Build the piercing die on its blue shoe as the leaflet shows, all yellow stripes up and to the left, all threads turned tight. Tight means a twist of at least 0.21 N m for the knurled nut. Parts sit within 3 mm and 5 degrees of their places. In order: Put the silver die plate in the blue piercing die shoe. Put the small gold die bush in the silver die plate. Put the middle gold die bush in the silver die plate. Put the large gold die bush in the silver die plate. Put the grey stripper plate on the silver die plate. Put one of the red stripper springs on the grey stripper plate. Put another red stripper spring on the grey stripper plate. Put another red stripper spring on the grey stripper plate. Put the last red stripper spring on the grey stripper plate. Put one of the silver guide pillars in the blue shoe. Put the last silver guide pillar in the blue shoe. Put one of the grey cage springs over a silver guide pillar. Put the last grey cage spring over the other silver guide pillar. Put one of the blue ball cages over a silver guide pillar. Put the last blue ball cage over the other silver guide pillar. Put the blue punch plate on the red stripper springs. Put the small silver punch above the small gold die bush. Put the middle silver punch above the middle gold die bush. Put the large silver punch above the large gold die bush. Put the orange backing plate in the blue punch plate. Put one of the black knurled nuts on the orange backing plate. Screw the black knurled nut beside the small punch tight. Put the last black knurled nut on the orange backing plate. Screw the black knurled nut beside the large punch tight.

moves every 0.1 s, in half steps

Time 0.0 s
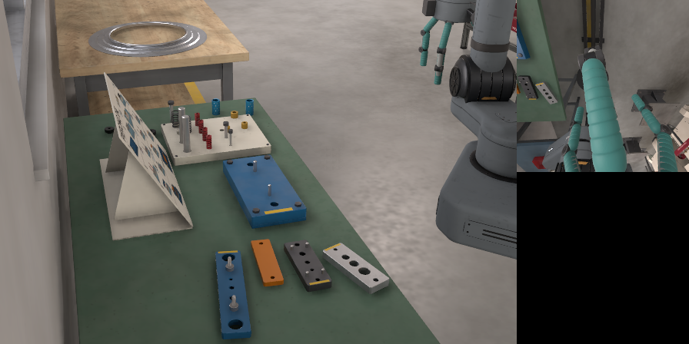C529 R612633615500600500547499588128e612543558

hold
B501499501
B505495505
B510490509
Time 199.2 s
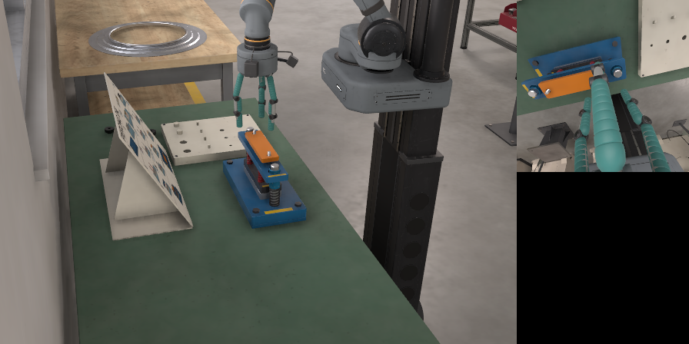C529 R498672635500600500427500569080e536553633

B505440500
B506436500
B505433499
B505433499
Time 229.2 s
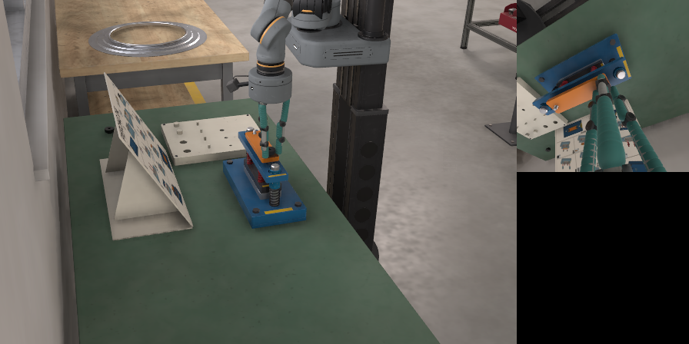C529 R506676600500600500553500415029e521578651

R500500502500566500500
R500500500500596500500
R500500500500604500500
R500500500500604500500
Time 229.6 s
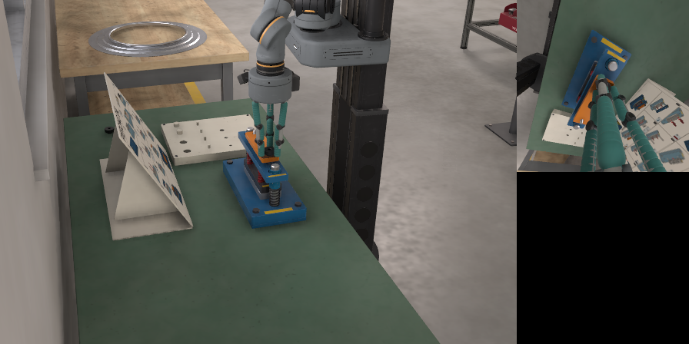C529 R506676600500600500485500401029e522579651

R500500500500606500500e514504499
R500500500500606500500
R500500500500604500500
R500500500502604500500
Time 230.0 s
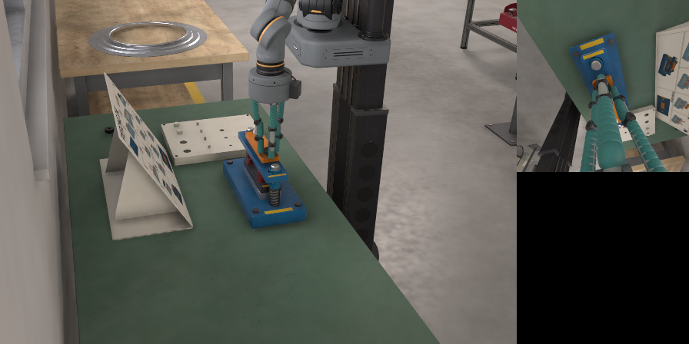C529 R506676600500600499425500434029e524579651

R500500500502604500500
R500500500500606500500
R500500500500606500500
R500500500500604500500e512510501
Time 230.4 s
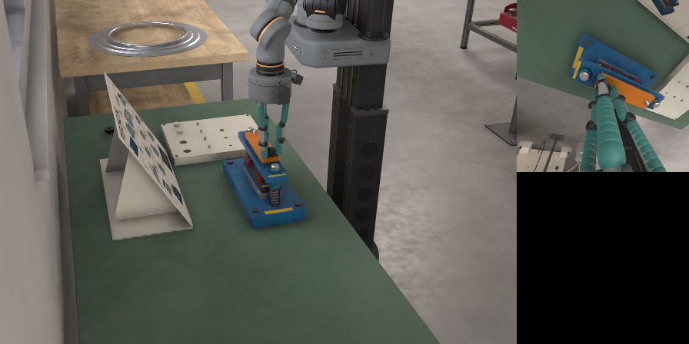C529 R506676600500600500400500508029e525581651

R500500500500604500500
R502500500500604500500
R500500500502604500500
R500500500502606500500
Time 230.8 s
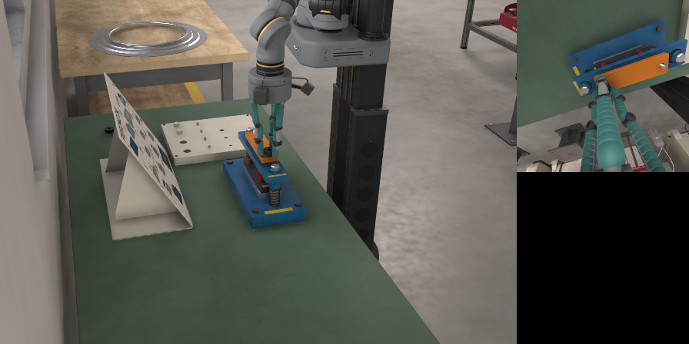C529 R506676600500600500444500583029e527583651

R500500500500606500500
R500500500500604500500e512514505
R500500500500604500500
R500500500500604500500
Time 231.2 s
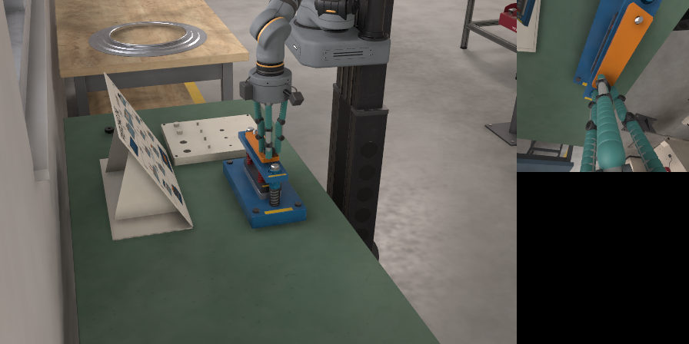C529 R506676600500600500520500598029e529585651

R500500500502606500500
R500500500502606500500
R500500500500604500500
R500500500500604500500e508518503
